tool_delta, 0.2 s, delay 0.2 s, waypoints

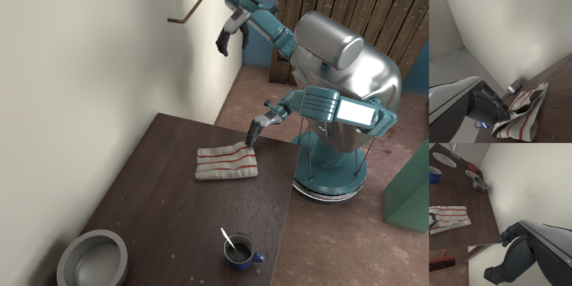R 39 607 903, 0 100 0, -90 0 -43, 60, tips 15 9 124, 21 84 126, 4 84 125. L 83 840 665, -51 71 -48, 52 70 48, 0, tips 14 -36 126, 20 -49 125, 4 -47 126. Camera 903, -4 78 62, 100 5 0

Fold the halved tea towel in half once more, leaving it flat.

R500500500499499501499t500500500i500500500m500499500 L500501498t503481493i499510496m500506497
